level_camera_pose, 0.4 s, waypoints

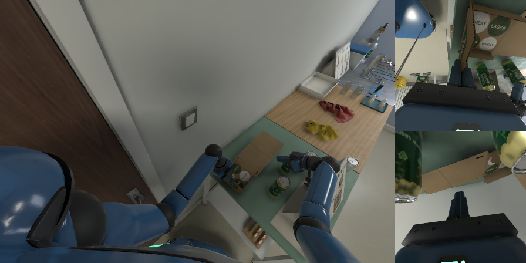R 450 746 436, -45 70 55, -78 -1 -63, 0. L 170 775 333, 44 88 -17, 71 -23 66, 6. Base. Camera 918, 0 76 65, 100 0 0
R612687359455570555422499437000 L542694333544588483571477566006 B500500500

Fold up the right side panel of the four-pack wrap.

R612687359455571555422499437000 L535698327563578500563449559000
